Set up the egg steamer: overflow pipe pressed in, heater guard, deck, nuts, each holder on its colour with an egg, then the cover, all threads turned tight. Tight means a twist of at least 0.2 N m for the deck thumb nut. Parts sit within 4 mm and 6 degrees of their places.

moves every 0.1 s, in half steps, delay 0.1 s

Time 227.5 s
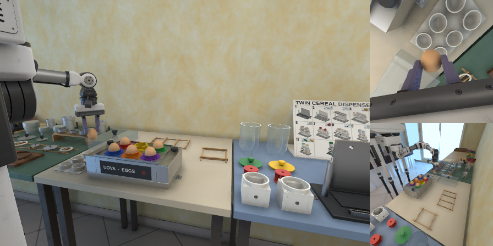C514 R401560453499600501422500438038e338493390

R587458467
R589464466
R590470465
R592478464
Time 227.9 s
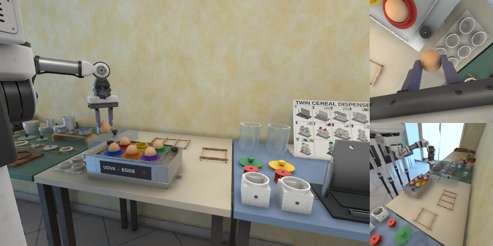C514 R421552446499600501422500438038e345487398

R594484463
R594490463
R594496463
R593504466
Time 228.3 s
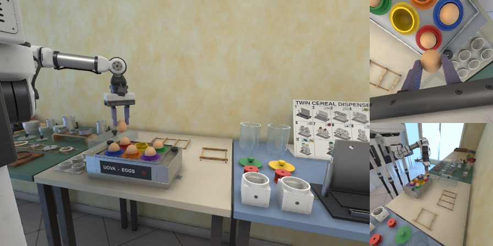C514 R442549438499600500422500438038e357484408

R587518467
R575530471
R550536480
R524534490
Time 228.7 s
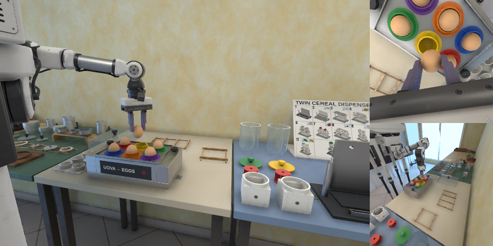C514 R458555432499600500422500438038e370485417

R508522498
hold
R500500500
hold
R500502500
